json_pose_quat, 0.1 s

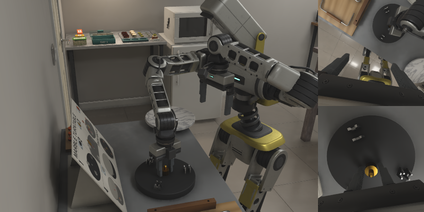R 462 30 46, 0 0 -100, -100 -1 0, 38. L 328 127 322, 0 0 -100, 0 -100 0, 110. Base. Camera 1051 854 788, -51 -75 -42, -83 56 0
{"right": {"position": [0.462, 0.030, 0.046], "rotation": [0.001, 0.712, -0.703, -0.002], "gripper": 0.038}, "left": {"position": [0.328, 0.127, 0.322], "rotation": [0.000, 1.000, 0.001, 0.000], "gripper": 0.110}, "base": [0.000, 0.000, 0.000]}

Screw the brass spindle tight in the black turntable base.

{"right": {"rotation": [0.001, 0.856, -0.517, -0.001]}}
